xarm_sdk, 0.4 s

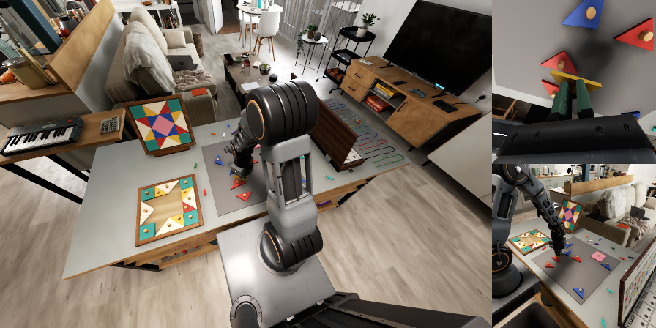R 400 17 89, 0 -1 -100, 57 -82 1, 12. Base. Camera 9 142 736, 55 -20 -81, -34 -94 0
arm.set_servo_cartesian([400.4, 17.1, 89.3, 179.5, 0.1, 34.8])
arm.set_gripper_position(106)
base.move(0.0, 0.0, 0.0)

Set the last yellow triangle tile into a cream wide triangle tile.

arm.set_servo_cartesian([391.7, 114.5, 93.1, 180.0, -0.4, 42.9])
arm.set_gripper_position(0)
